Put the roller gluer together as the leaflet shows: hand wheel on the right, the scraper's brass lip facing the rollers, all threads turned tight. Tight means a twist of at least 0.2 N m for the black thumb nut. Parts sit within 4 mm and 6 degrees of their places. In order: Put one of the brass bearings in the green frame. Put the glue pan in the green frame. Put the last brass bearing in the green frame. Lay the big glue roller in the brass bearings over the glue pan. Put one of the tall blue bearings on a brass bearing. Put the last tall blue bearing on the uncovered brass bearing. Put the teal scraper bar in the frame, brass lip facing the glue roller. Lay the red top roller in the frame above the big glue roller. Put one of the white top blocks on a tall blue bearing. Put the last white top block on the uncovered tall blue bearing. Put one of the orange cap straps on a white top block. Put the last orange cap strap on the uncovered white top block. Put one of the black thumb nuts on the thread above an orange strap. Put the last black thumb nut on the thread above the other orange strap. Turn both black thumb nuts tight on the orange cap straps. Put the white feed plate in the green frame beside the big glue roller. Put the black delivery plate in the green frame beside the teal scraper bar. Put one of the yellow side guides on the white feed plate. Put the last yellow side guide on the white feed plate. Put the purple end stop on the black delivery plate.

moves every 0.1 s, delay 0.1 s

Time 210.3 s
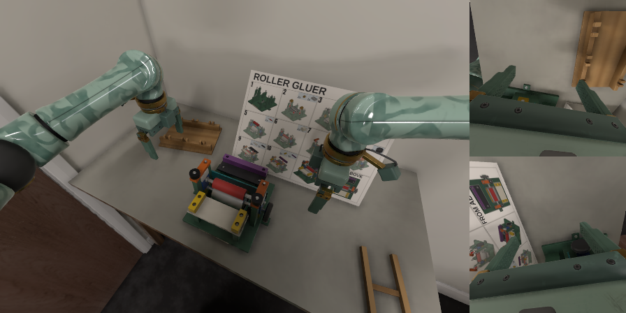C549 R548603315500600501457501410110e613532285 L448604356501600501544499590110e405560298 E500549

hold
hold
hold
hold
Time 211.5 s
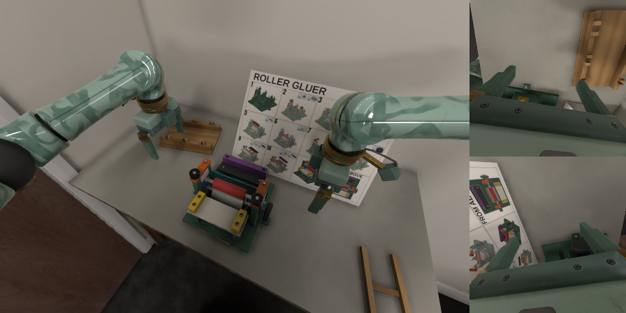C549 R548603315500600501457501410110e613532285 L449603356501600501544499590110e405560299 E500549

done
